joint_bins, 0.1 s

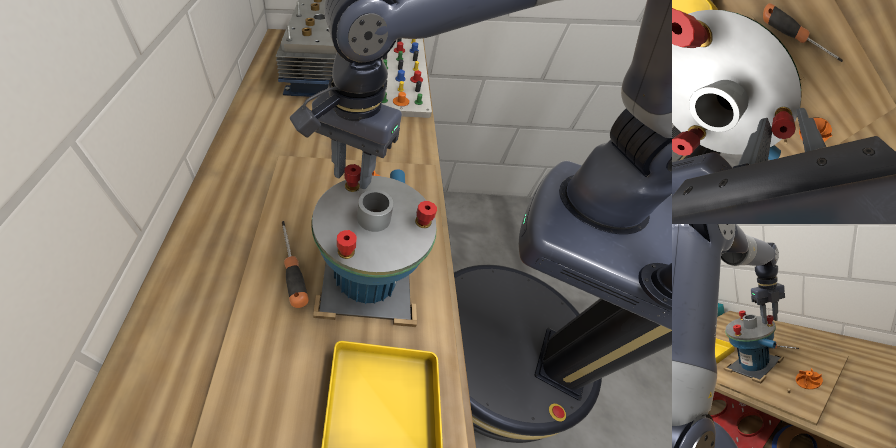R joints -41 37 65 0 77 130, 454 343 217, 1 0 -100, 100 2 1, 35. Torso joints 518. Base. Camera 262 693 596, 33 -52 -78, -85 -53 0

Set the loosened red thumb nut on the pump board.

128 128 128 128 128 92 0 128 128 128 128
